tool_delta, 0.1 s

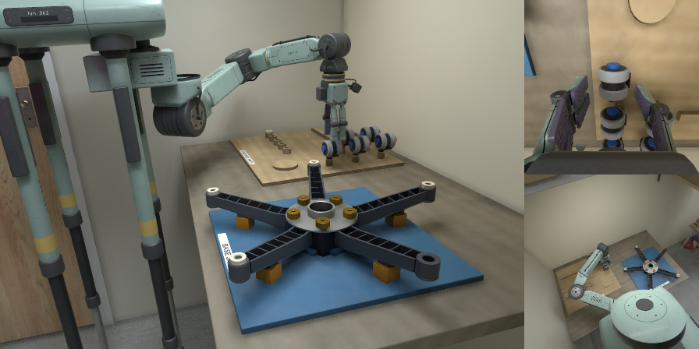R 193 294 1120, -1 100 2, -26 -2 96, 63. Base. Camera 419, -2 35 94, 100 6 0

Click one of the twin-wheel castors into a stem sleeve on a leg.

R497503501500499500500 B500500500
